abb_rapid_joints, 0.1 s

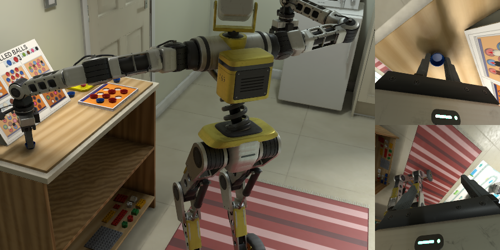R joints 46 101 -25 124 -71 103 -150, 279 -395 244, 0 0 -100, 0 -100 0, 110. L joints 82 106 -108 55 -73 70 -140, 131 746 37, 0 0 -100, 100 8 0, 34. Torso joints 380. Base. Camera -1310 759 851, 80 -35 -48, -38 -92 4
T_ROB_R: MoveAbsJ [46.5,101.1,-25.2,124.0,-71.1,103.3,-150.4], vmax, fine, tool0;
T_ROB_R: g_MoveTo 110.0;
T_ROB_L: MoveAbsJ [81.7,106.0,-107.9,55.5,-72.7,70.3,-139.5], vmax, fine, tool0;
T_ROB_L: g_MoveTo 34.3;
Set_torso [379.9];
Set_base [0.0,0.0,0.0];

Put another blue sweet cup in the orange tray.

T_ROB_R: MoveAbsJ [46.5,101.2,-25.3,124.0,-71.0,103.2,-150.5], vmax, fine, tool0;
T_ROB_L: MoveAbsJ [81.2,106.6,-105.8,56.1,-73.7,71.5,-139.1], vmax, fine, tool0;
T_ROB_L: g_MoveTo 32.3;
